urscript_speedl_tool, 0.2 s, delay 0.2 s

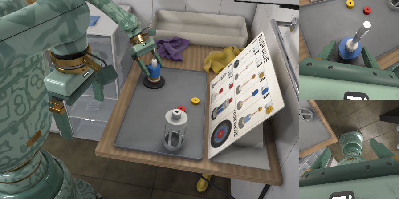R -135 380 395, 0 100 0, -38 0 -93, 110. L 20 627 922, 48 74 -47, -71 1 -71, 74. Base. Camera 1503, 0 65 76, 100 0 0

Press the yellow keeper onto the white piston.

speedl(in_tool([0.000, 0.000, 0.000, 0.00, 0.00, 0.00]), a=5) # right
rq_move(0) # right
speedl(in_tool([0.017, -0.004, -0.141, 0.00, -0.02, -0.01]), a=5) # left
rq_move(84) # left
set_base([0.000, 0.000, 0.00])
